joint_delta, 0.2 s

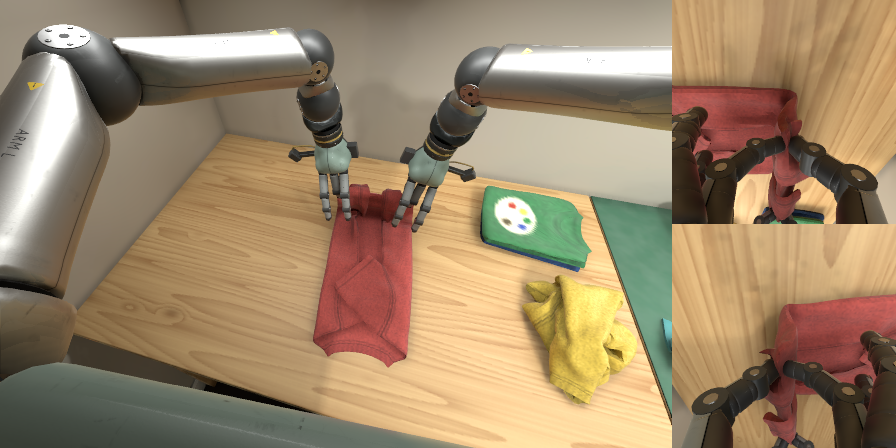R joints 108 19 -119 82 -58 23 -24, 617 -71 102, 3 20 -98, -100 0 -3, 0, tips 0 -12 143, 23 78 145, 0 6 142, -23 77 145. L joints 100 23 -105 80 -70 15 -31, 617 81 103, 3 -20 -98, 100 0 3, 0, tips 0 12 142, 23 -78 145, 0 -5 143, -23 -78 145. Torso joints 661. Base. Head 10 52. Camera 130 13 600, 60 11 -79, 17 -99 0

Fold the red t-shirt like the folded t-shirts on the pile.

R511530515567495472529499t500525487i500500500m500469480r500500500 L505528515567494478536500t500476487i500499500m500532478r500500500 B500500500
